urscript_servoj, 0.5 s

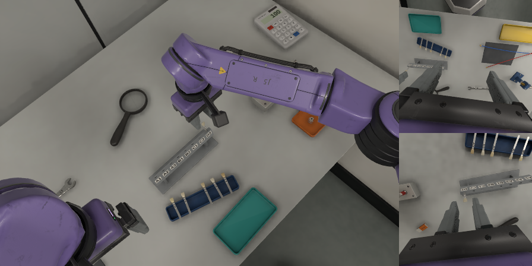R joints 88 25 97 59 47 116 170, 637 -182 143, 0 0 -100, -9 100 0, 30. L joints 152 14 41 92 -3 -90 68, 481 90 312, 0 0 -100, 0 100 0, 94. Torso joints 722. Camera 347 -33 770, 38 -18 -91, -61 -78 -11
servoj([1.5306, 0.4419, 1.6935, 1.0376, 0.8157, 2.0187, 2.9738]) # right
rq_move(172) # right
servoj([2.6522, 0.2489, 0.7135, 1.6143, -0.0484, -1.5690, 1.1911]) # left
rq_move(0) # left
set_torso([0.722])

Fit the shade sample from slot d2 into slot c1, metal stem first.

servoj([1.4599, 0.4420, 1.7030, 1.0353, 0.8103, 1.9434, 3.0083]) # right
servoj([2.6527, 0.2493, 0.7135, 1.6152, -0.0485, -1.5687, 1.1911]) # left
